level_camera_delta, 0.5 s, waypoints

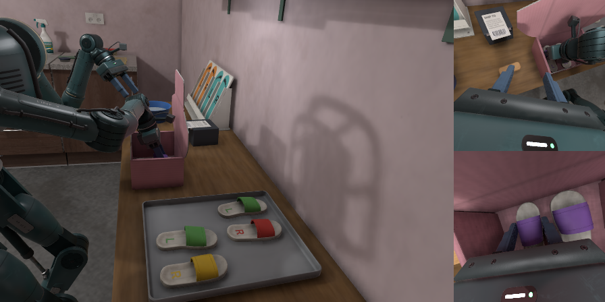R -188 489 980, 37 93 8, 21 0 -98, 50. L -332 298 1119, 65 74 -16, -23 -1 -97, 60. Base. Camera 517, 3 41 91, 100 -8 0

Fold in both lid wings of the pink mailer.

R500506500500500500522 L500500500 B500500500
